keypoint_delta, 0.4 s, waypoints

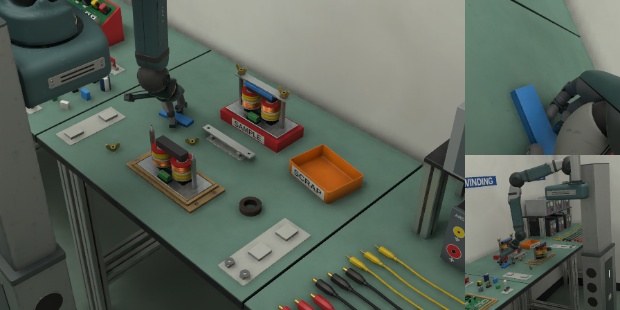R -155 1138 1577, 16 99 -3, 20 0 98, 20, tips 16 22 106, 17 72 107, 6 43 75. Base. Camera 1136, 0 62 78, 100 1 0

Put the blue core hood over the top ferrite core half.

R476506495562485516541485509t500500500i500500501m500500500 B500500500
